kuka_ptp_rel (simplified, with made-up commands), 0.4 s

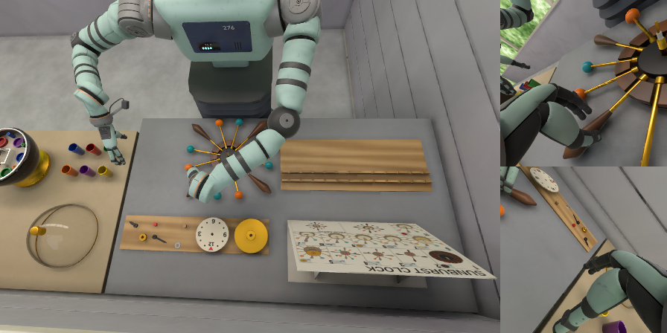R joints -10 61 13 135 72 -81 49, 380 -364 840, 0 -1 -100, 99 11 0, 81, tips 13 -10 103, 18 89 104, 3 90 105. L joints 78 10 -67 53 -102 89 70, 467 -93 773, 0 0 -100, 68 74 0, 27, tips 13 -20 105, 20 -59 105, 6 -59 106. Torso joints 198. Base. Camera 731 146 1619, -35 -7 -93, -4 100 -6

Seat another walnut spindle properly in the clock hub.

L: PTP_REL {A1 6.19, A2 5.21, A3 -6.18, A4 2.81, A5 3.25, A6 14.66, A7 -22.63}
